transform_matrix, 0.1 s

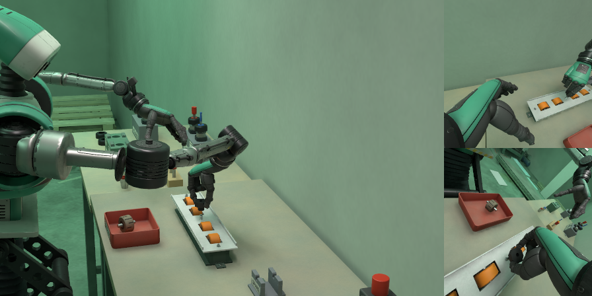R 503 -23 97, 0 0 -100, -50 87 0, 15, tips 14 27 124, 15 69 125, 6 45 63, -11 43 56, -22 42 51. L 458 255 192, 0 -64 -77, -100 2 -2, 96, tips 15 12 123, 21 -105 124, 4 -106 126, -13 -107 122, -27 -101 104. Base. Camera 89 -1733 796, 25 92 -30, 96 -26 1
right matrix: -0.866 -0.499 -0.002 0.503 -0.499 0.866 -0.003 -0.023 0.004 -0.002 -1.000 0.097; gripper: 0.015; thumb: 0.014 0.027 0.124; index: 0.015 0.069 0.125; middle: 0.006 0.045 0.063; ring: -0.011 0.043 0.056; little: -0.022 0.042 0.051
left matrix: -0.032 -0.999 0.003 0.458 -0.772 0.023 -0.635 0.255 0.635 -0.023 -0.772 0.192; gripper: 0.096; thumb: 0.015 0.012 0.123; index: 0.021 -0.105 0.124; middle: 0.004 -0.106 0.126; ring: -0.013 -0.107 0.122; little: -0.027 -0.101 0.104
base: 0.000 0.000 0.000

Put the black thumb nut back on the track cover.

right matrix: -0.866 -0.499 -0.002 0.503 -0.499 0.866 -0.003 -0.023 0.003 -0.002 -1.000 0.097; gripper: 0.000; thumb: 0.017 0.046 0.118; index: 0.018 0.049 0.119; middle: 0.006 0.044 0.063; little: -0.022 0.041 0.051
left matrix: -0.028 -1.000 -0.002 0.458 -0.769 0.023 -0.639 0.255 0.639 -0.016 -0.769 0.192; little: -0.028 -0.104 0.103
